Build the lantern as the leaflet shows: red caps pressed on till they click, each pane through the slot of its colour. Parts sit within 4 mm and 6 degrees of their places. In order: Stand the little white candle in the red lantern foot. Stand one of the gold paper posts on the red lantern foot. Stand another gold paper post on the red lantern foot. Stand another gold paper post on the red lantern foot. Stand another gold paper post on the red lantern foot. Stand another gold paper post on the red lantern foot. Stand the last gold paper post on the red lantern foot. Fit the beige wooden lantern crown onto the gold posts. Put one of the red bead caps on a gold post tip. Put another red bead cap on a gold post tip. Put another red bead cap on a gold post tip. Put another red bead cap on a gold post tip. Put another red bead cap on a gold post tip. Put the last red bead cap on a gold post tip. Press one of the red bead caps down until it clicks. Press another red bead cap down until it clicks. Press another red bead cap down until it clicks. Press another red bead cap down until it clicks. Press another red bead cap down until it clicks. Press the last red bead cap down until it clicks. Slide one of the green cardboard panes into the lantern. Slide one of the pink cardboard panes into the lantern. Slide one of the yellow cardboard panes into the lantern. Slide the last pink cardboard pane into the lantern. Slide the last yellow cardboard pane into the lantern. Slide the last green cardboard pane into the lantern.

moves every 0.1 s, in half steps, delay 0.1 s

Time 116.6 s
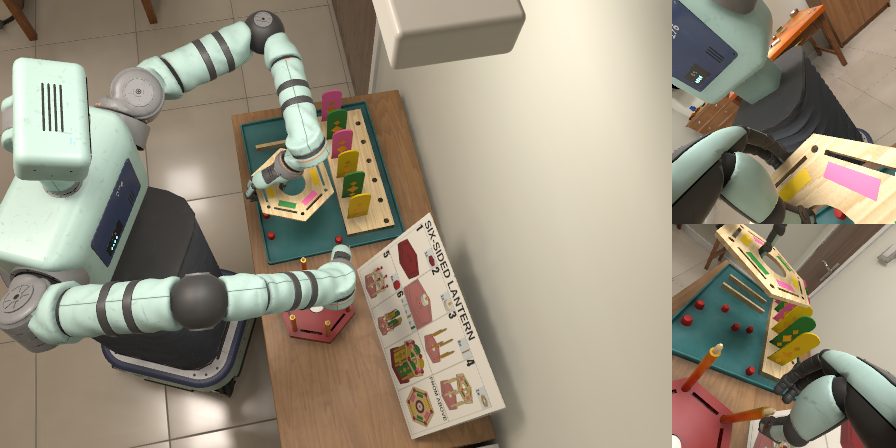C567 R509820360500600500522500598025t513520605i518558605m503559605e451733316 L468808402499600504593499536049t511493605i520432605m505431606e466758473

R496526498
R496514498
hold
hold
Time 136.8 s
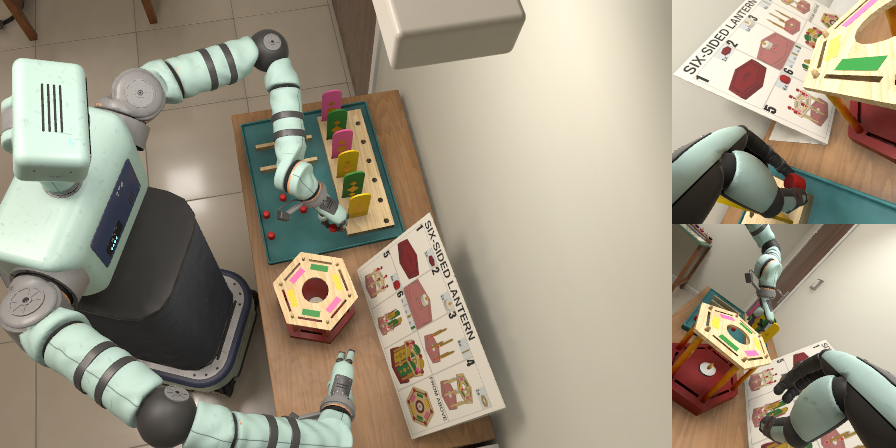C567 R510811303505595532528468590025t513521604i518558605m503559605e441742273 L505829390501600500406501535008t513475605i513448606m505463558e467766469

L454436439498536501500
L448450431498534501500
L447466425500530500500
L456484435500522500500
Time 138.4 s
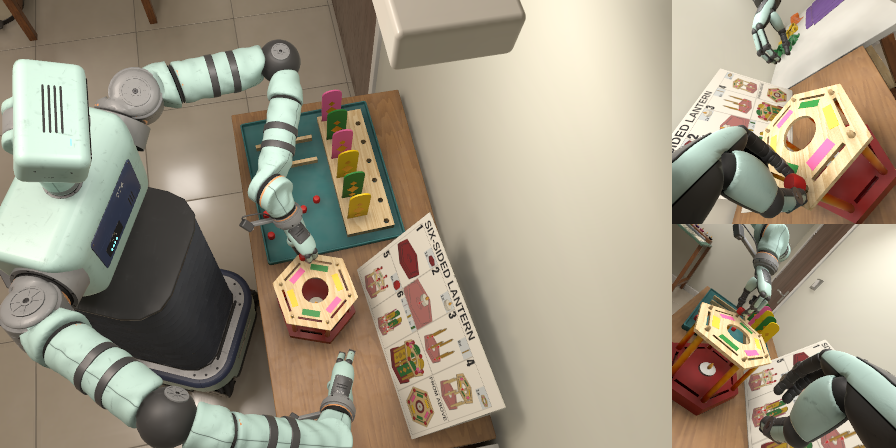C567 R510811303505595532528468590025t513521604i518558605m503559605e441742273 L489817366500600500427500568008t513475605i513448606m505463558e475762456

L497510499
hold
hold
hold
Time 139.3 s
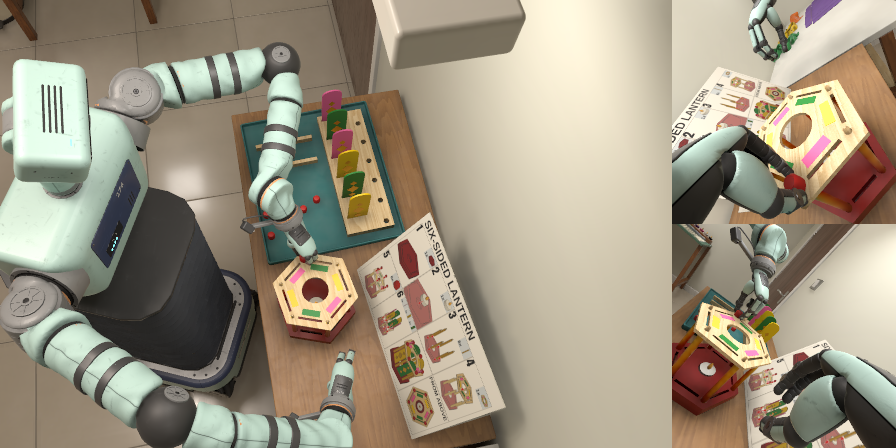C567 R510811303505595532528468590025t513521604i518558605m503559605e441742273 L489819366500600499427500568009t513477605i513447606m505463558e474763456

Lt500503500i500497500
Lt500505500i500493500m500500502
Lt500502499i500495499m500501503
hold
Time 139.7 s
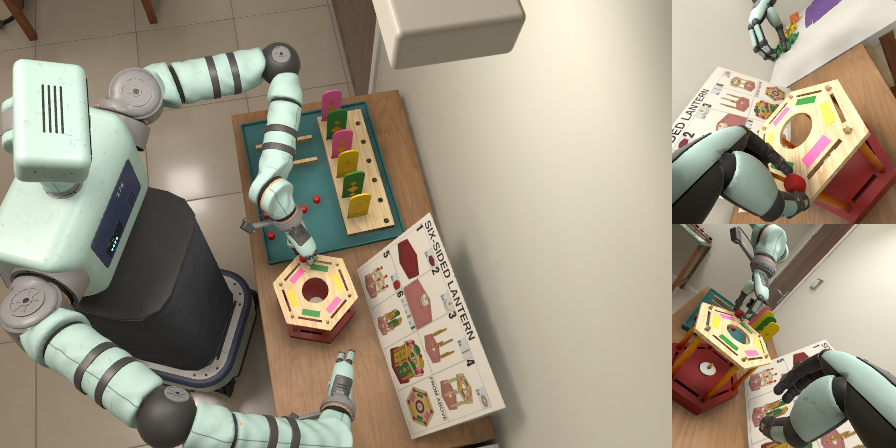C567 R510811303505595532528468590025t513521604i518558605m503559605e441742273 L489819366500600500427500568015t513481605i513442606m505463559e474763456

Lt500499500m500500502
L498488501t500502500i500498500m500500502
L498476501
L492464510498504501500m500500501
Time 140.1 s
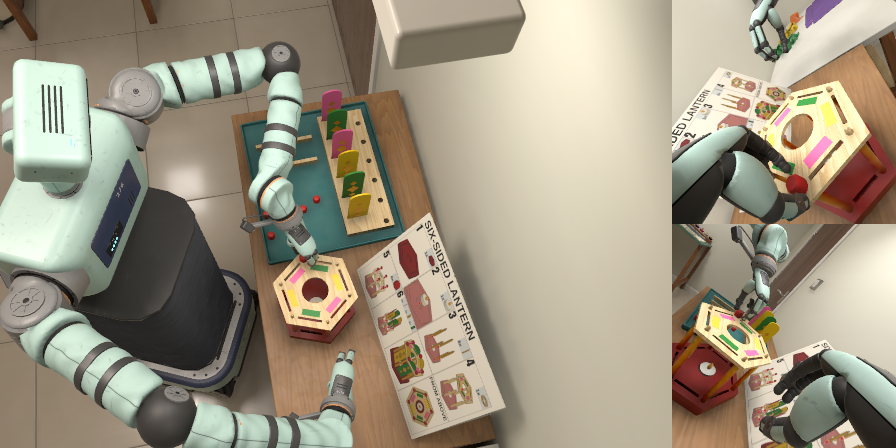C567 R510811303505595532528468590025t513521604i518558605m503559605e441742273 L489818366500600500427500568017t513481604i513440605m505464562e474763456

L484458527497508502500
L475460550494516506500
L463470569492526510500
L456488576491530513500
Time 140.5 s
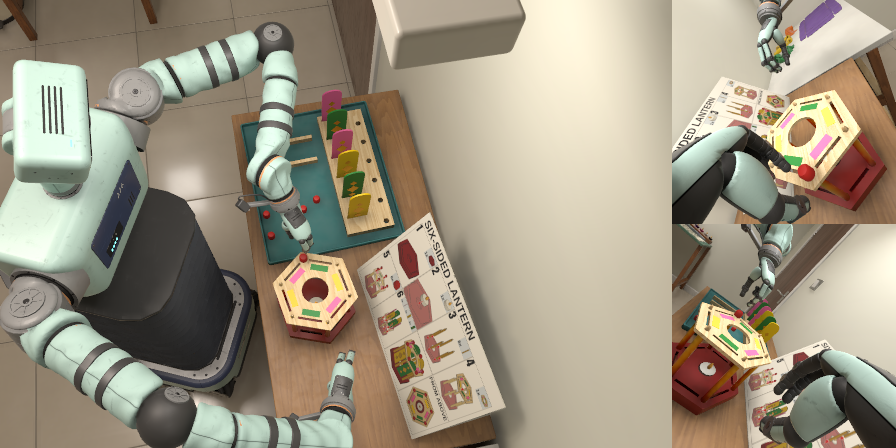C567 R510811302505595532528468590025t513521604i518558605m503559605e441742273 L485810374497600496434501575019t513482604i513439605m505464562e471757465

L454506570491530513500
L459524558493532514500
L462540548493532514500
L467552538493532514500
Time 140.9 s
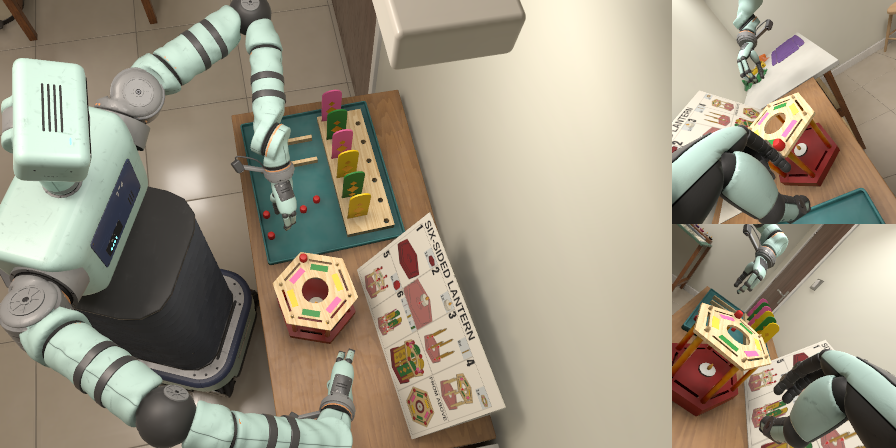C567 R510810303505595532528468590025t513521604i518558605m503559605e441742273 L475813388486599492453500588019t513482604i513439605m505464562e459754481

L470560527495532515500
L474568519497530514500
L478572514497532514500
L480580510497532514500
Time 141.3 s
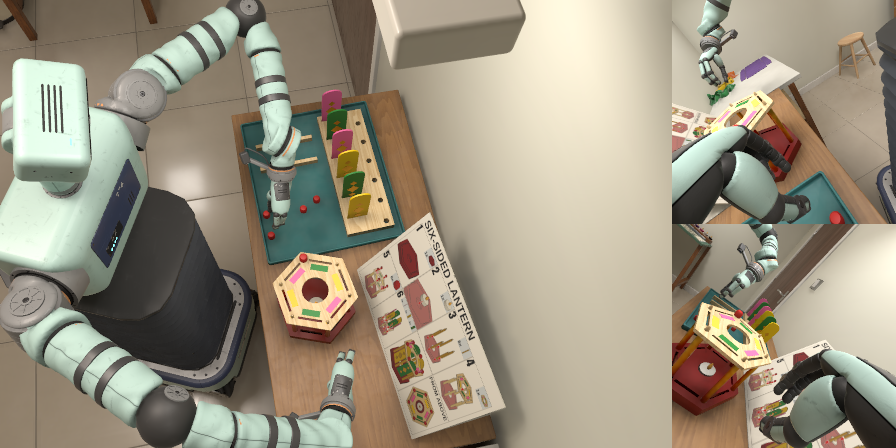C567 R510811303505595532528468590025t513521604i518558605m503559605e441742273 L469827394473596493475500597019t513482604i513439605m505464562e455759485

L485586507499530513500
L489578502499524510500
L493554500500514507500
L496530500499508503500
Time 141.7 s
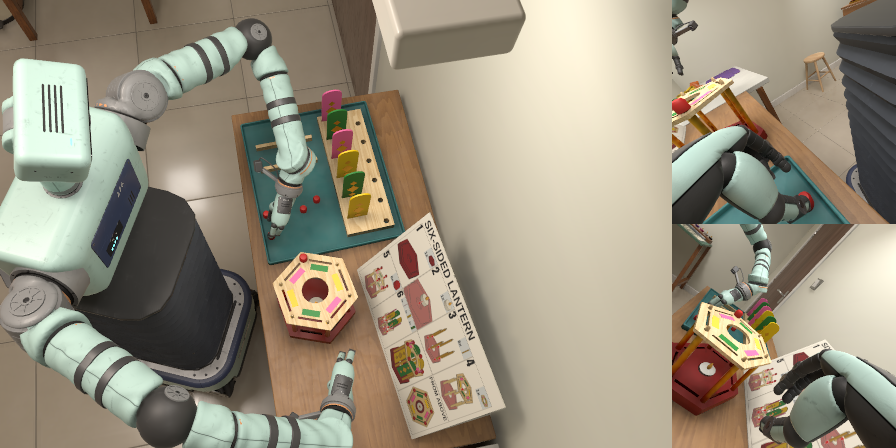C567 R510811303505595532528468590025t513521604i518558605m503559605e441742273 L466845395463593498494500600019t513482604i513439605m505464562e457773481

L497510499500502500500
hold
hold
hold
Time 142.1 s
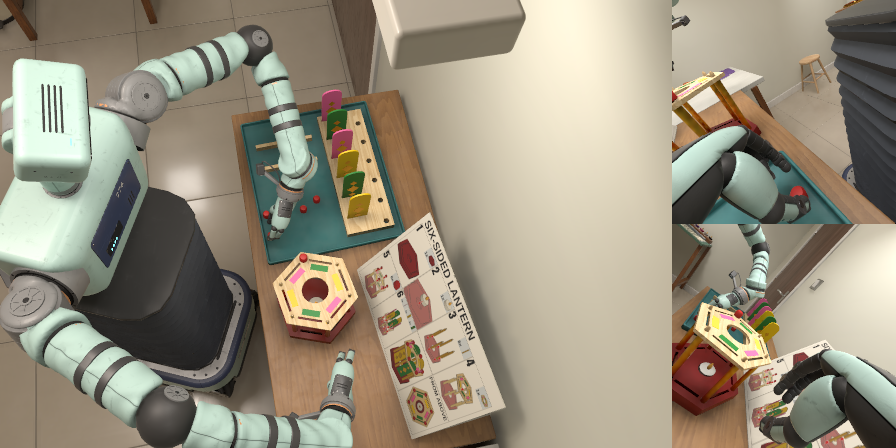C567 R510810303505595532528468590025t513521604i518558605m503559605e441742273 L466848395462593498496500600019t513482604i513439605m505464562e457776479

L501510497
L503526493t500497500i499503500
L501530494t500495500i499505500
L499528498t500495500i500505500
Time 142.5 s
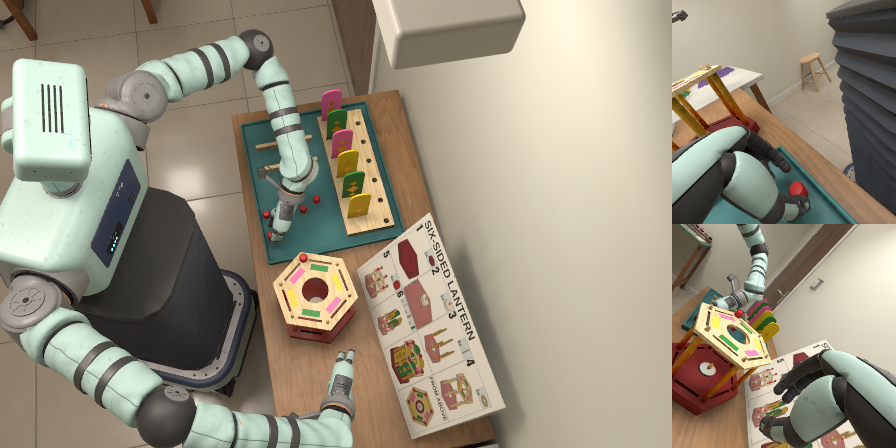C567 R510811303505595532528468590025t513521604i518558605m503559605e441742273 L467852394462593498496500600017t513481604i513440606m505464562e458779478

L497516499t500496500i500506500
Lt500496500i501506500
Lt500496500i501506500
Lt500496500i501506500
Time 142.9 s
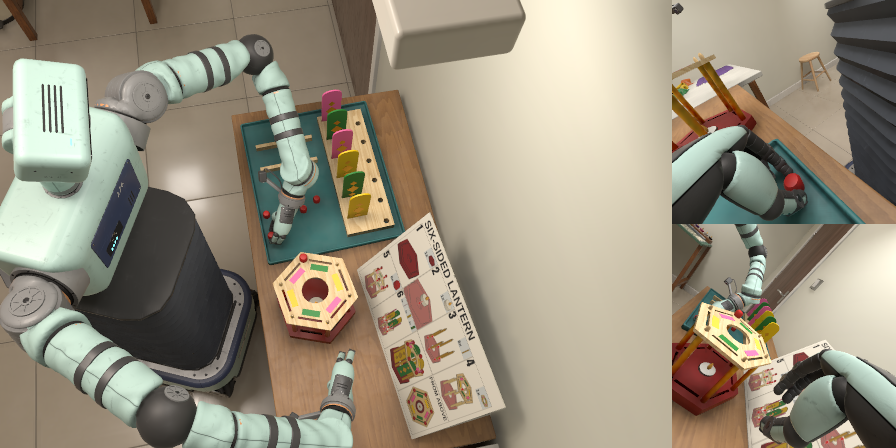C567 R510811303505595532528468590025t513521604i518558605m503559605e441742273 L467855394462593498496500600009t513476604i513447606m505464562e458782477

Lt500497499i500504498m500500499
Li500504498m500500498
Lm500500497
Lt500496499
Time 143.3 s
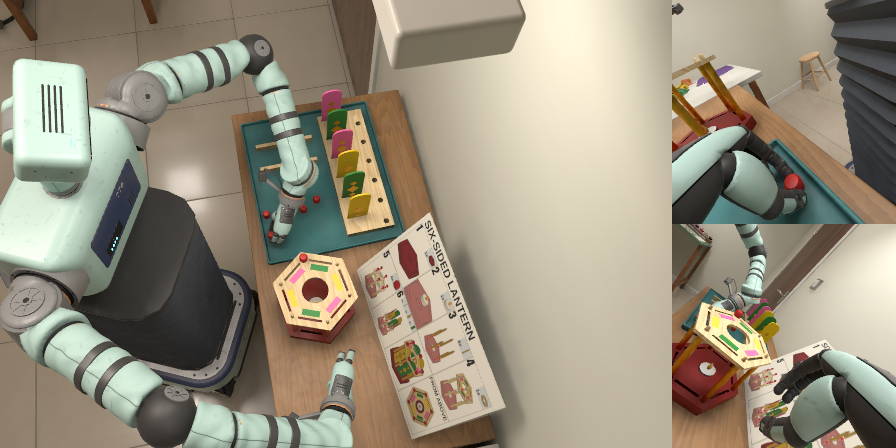C567 R510811303505595532528468590025t513521604i518558605m503559605e441742273 L467855394463593498496500600008t513477604i513449605m505463561e458781477

Lm500500497
L498482501
L500462500
L511438498e511460502
L523418495
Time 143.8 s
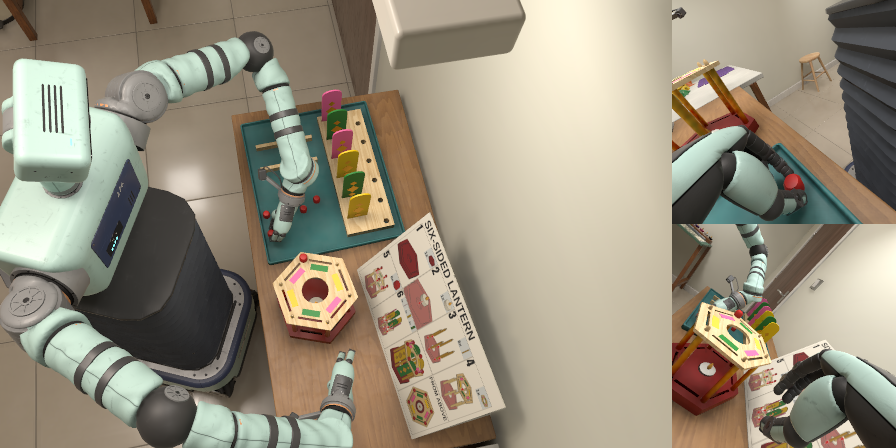C567 R510811303505595532528468590025t513521604i518558605m503559605e441742273 L467851394463593498496500600008t513476604i513449605m505463558e458779478

L537410488
L549412480
L558418472
L563424464
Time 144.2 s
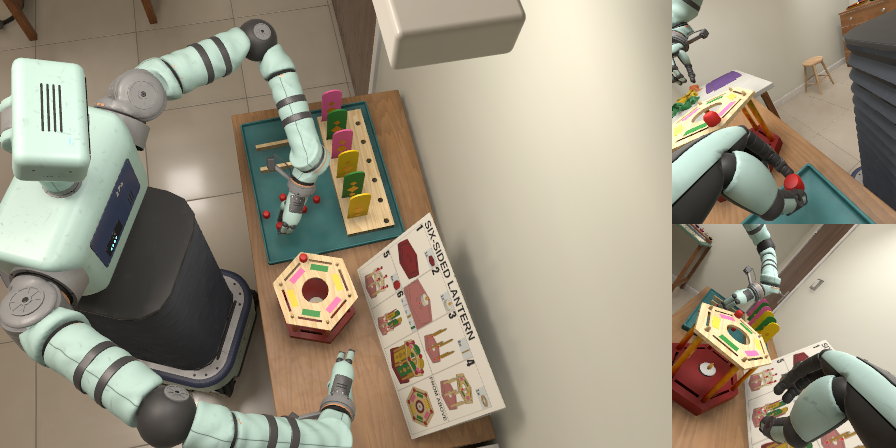C567 R510811303505595532528468590025t513521604i518558605m503559605e441742273 L475833392463593498496500600008t513476604i513449605m505463558e461769477

L565432456
L566440448
L568452440
L569462434e544492413
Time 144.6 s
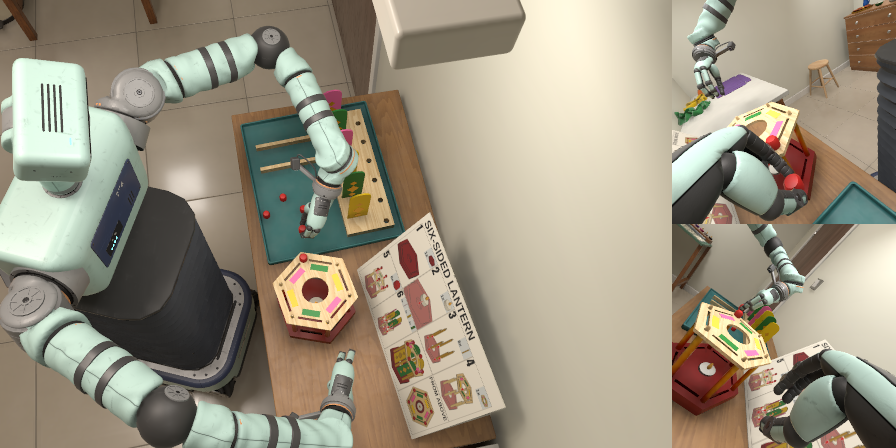C567 R510811303505595532528468590025t513521604i518558605m503559605e441742273 L490818382462593498496500600008t513476604i513449605m505463558e469764466

L566476429e538496407
L560490431
L541504450
L520512473
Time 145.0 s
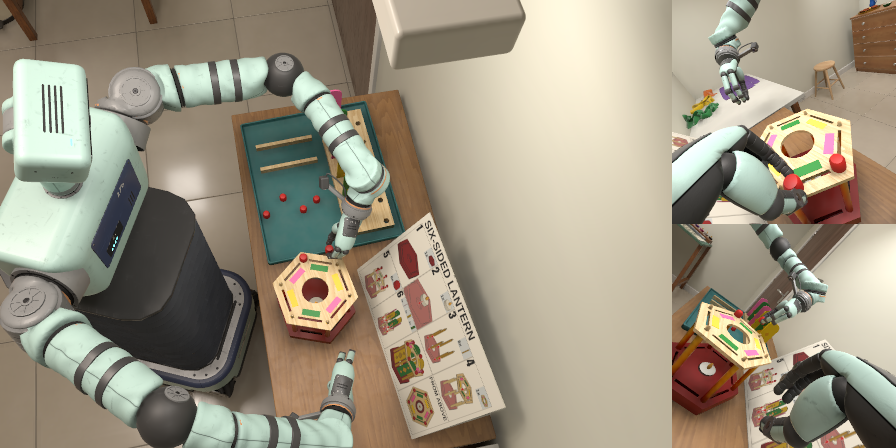C567 R510811303505595532528468590025t513521604i518558605m503559605e441742273 L505813367462592498496500600008t513476604i513449605m505463558e477764447

L507508488
hold
L497500502
hold
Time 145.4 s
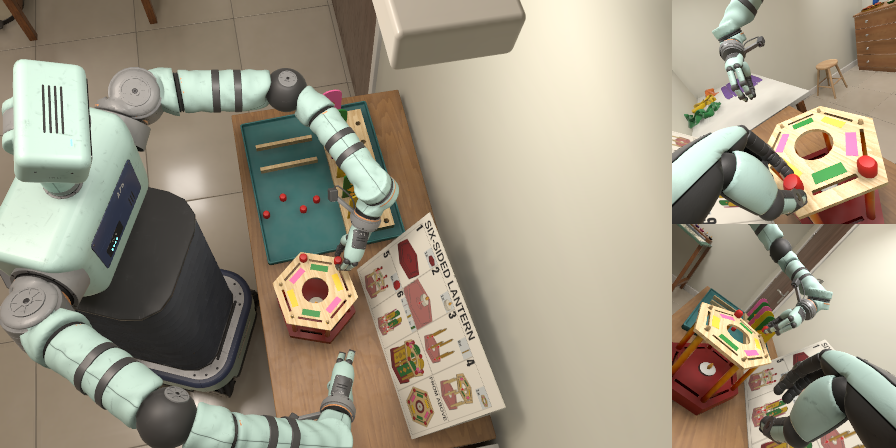C567 R510811303505595532528468590025t513521604i518558605m503559605e441741273 L508815363462593498496500600008t513476604i513449605m505463558e478765441

hold
hold
L497502499
L496506500
